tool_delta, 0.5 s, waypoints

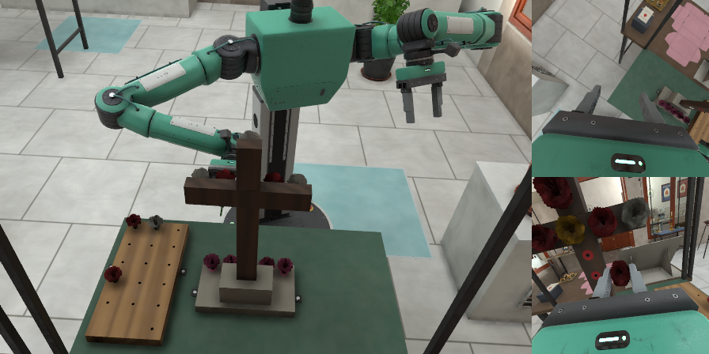R -75 734 787, -10 -3 -99, -99 5 10, 33. L 409 542 888, 20 87 -46, -92 0 -39, 72. Base. Camera 1845, 3 65 76, 100 -4 0

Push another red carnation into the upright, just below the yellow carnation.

R523445478507538498493 L500500500 B500500500
